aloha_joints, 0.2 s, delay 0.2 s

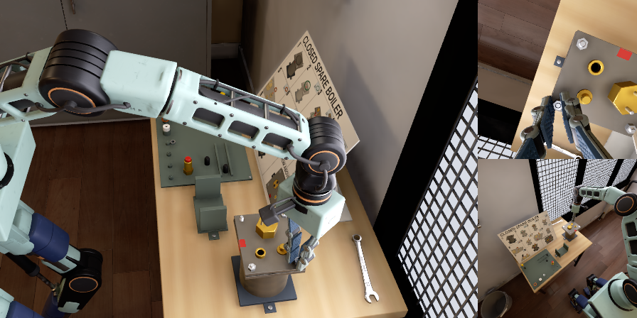R joints 29 54 25 62 -22 68 134, 645 -178 940, 1 -1 -100, -65 76 -1, 12. Torso joints 359. Base. Camera 458 -718 1735, 8 71 -70, 100 -7 5
[0.499, 0.945, 0.438, 1.077, -0.384, 1.187, 2.346, 0.09, 0.359, 0.000, 0.000, 0.000]

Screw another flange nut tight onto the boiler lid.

[0.503, 0.945, 0.448, 1.082, -0.392, 1.187, 2.368, 0.16, 0.359, 0.000, 0.000, 0.000]
